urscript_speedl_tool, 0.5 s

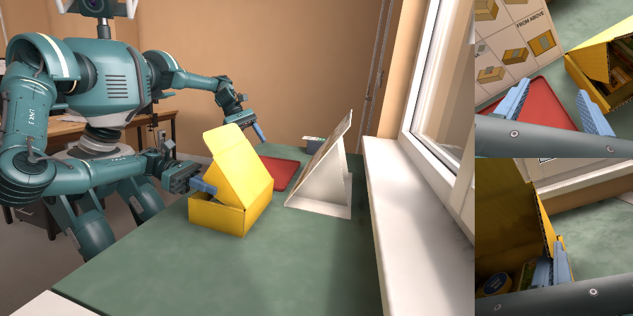R -51 274 605, 89 16 -43, -45 4 -89, 2. L 62 222 880, 50 67 -55, -85 30 -43, 66. Base. Camera 380, 1 30 95, 100 -3 0

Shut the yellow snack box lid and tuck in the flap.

speedl(in_tool([0.000, 0.000, 0.000, 0.00, 0.00, 0.00]), a=5) # right
rq_move(255) # right
speedl(in_tool([0.109, -0.030, -0.065, -0.38, -0.38, 0.46]), a=5) # left
rq_move(103) # left
set_base([0.000, 0.000, 0.000])
